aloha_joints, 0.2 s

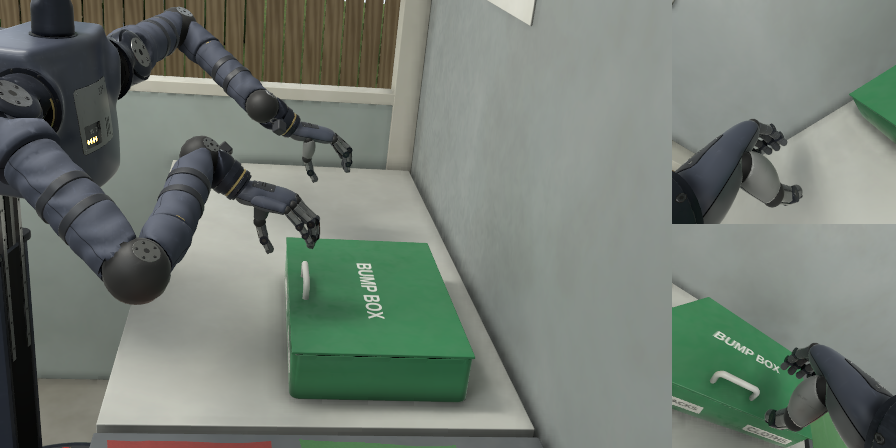R joints 59 25 -77 126 11 -96 76, 487 -4 212, 31 5 -95, 94 13 31, 63, tips 15 8 125, 21 85 125, 4 86 126, -13 86 122, -27 88 109. L joints 28 95 -53 124 14 -48 92, 482 460 189, 31 12 -94, -88 -33 -34, 62, tips 15 -8 125, 21 -85 125, 4 -85 126, -12 -86 122, -28 -88 110. Torso joints 746. Base. Camera 746 -1334 832, -12 91 -39, 98 17 8
[0.485, 1.657, -0.927, 2.168, 0.238, -0.837, 1.613, 0.65, 0.015, -0.008, 0.125, 0.021, -0.085, 0.125, 0.004, -0.085, 0.126, -0.012, -0.086, 0.122, -0.028, -0.088, 0.110, 1.028, 0.430, -1.341, 2.193, 0.187, -1.667, 1.321, 0.65, 0.015, 0.008, 0.125, 0.021, 0.085, 0.125, 0.004, 0.086, 0.126, -0.013, 0.086, 0.122, -0.027, 0.088, 0.109, 0.746, 0.000, 0.000, 0.000]

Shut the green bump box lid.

[0.479, 1.694, -0.935, 2.173, 0.278, -0.819, 1.616, 0.64, 0.015, -0.008, 0.125, 0.021, -0.085, 0.125, 0.004, -0.086, 0.126, -0.012, -0.086, 0.122, -0.027, -0.088, 0.110, 1.029, 0.524, -1.299, 2.256, 0.246, -1.678, 1.317, 0.65, 0.015, 0.008, 0.125, 0.021, 0.086, 0.126, 0.004, 0.086, 0.126, -0.013, 0.086, 0.121, -0.027, 0.088, 0.109, 0.746, 0.000, 0.000, 0.000]
